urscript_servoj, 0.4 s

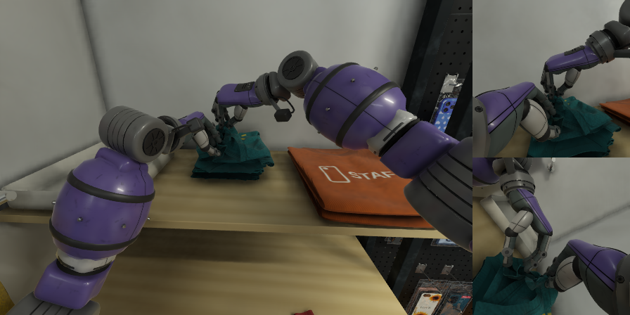R joints 118 13 -65 53 102 -51 -55, 689 64 1266, 55 30 -78, 7 91 40, 0, tips 13 37 125, 22 49 125, 6 53 126, -13 47 122. L joints 76 15 -17 108 22 -78 42, 633 79 1226, 52 -45 -72, -84 -14 -52, 22, tips 15 -28 124, 21 -65 125, 4 -65 125, -13 -66 121. Torso joints 460. Base. Head 3 22. Camera 166 5 1385, 93 5 -37, 5 -100 0
servoj([2.0613, 0.2278, -1.1283, 0.9243, 1.7867, -0.8861, -0.9676]) # right
rq_move(255) # right
set_thumb([0.013, 0.037, 0.125]) # right
set_index([0.022, 0.049, 0.125]) # right
set_middle([0.006, 0.053, 0.126]) # right
set_ring([-0.013, 0.047, 0.122]) # right
servoj([1.3186, 0.2551, -0.3033, 1.8886, 0.3881, -1.3664, 0.7315]) # left
rq_move(195) # left
set_thumb([0.015, -0.028, 0.124]) # left
set_index([0.021, -0.065, 0.125]) # left
set_middle([0.004, -0.065, 0.125]) # left
set_ring([-0.013, -0.066, 0.121]) # left
set_torso([0.460])
set_base([0.000, 0.000, 0.0000])
set_head([0.0523, 0.3835])

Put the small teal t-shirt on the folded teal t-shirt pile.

servoj([2.0584, 0.2279, -1.1288, 0.9250, 1.7866, -0.8847, -0.9682]) # right
set_thumb([0.019, 0.072, 0.108]) # right
set_index([0.019, 0.031, 0.117]) # right
set_middle([0.005, 0.041, 0.120]) # right
set_ring([-0.012, 0.047, 0.122]) # right
servoj([1.3860, 0.3190, -0.3036, 1.9470, 0.4246, -1.5057, 0.6853]) # left
set_index([0.021, -0.066, 0.125]) # left
set_ring([-0.013, -0.065, 0.122]) # left
set_head([0.0522, 0.3851])
